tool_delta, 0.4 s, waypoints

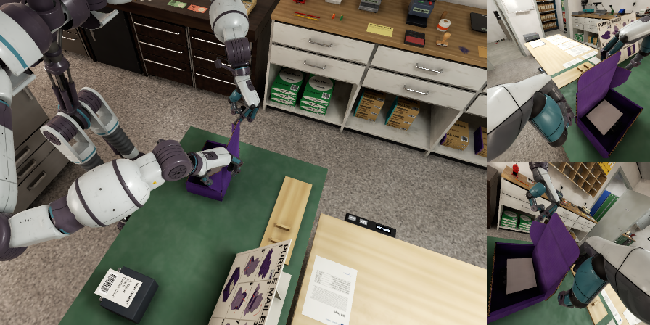R -56 852 573, 12 99 8, 85 -14 51, 60, tips 22 17 153, 30 98 155, 6 98 154. L -1 861 826, -33 91 -25, -77 -11 62, 0, tips 29 -54 100, 26 -60 154, 8 -54 93. Base. Camera 1879, 2 81 59, 100 -3 0

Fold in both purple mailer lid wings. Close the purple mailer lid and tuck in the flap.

R530517503496500490499t500500500i500500500 L526498514506513480500t500500500i500500500m501500500 B500500500
